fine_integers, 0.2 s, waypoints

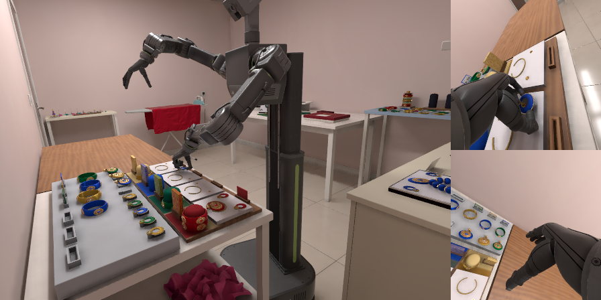R 531 -166 375, 0 0 -100, 100 0 0, 81, tips 13 -10 103, 18 89 104, 3 90 105, -11 90 102, -24 88 86. L 387 -62 -9, 0 1 -100, -75 66 1, 20, tips 14 -16 91, 14 -61 92, 6 -36 58, -8 -34 52, -18 -34 47. Base. Camera 554 1036 378, -31 -91 -27, -94 34 -5
53087,-16639,37452,-22214,-22186,21,8060,1253,-1035,10329,1775,8899,10427,330,8962,10528,-1055,8990,10218,-2367,8784,8576,38702,-6163,-901,12981,-28607,-174,2008,1353,-1580,9072,1372,-6079,9168,569,-3618,5819,-832,-3417,5197,-1792,-3366,4691,0,0,0

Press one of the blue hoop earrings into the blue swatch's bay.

53089,-16621,37454,-22207,-22180,13,8060,1252,-1034,10329,1776,8897,10428,330,8961,10529,-1056,8989,10218,-2367,8783,8577,38649,-6092,-1525,12824,-28674,-169,1778,1338,-1697,8974,1369,-5784,9094,567,-3618,5810,-837,-3420,5185,-1765,-3370,4683,-14,20,1
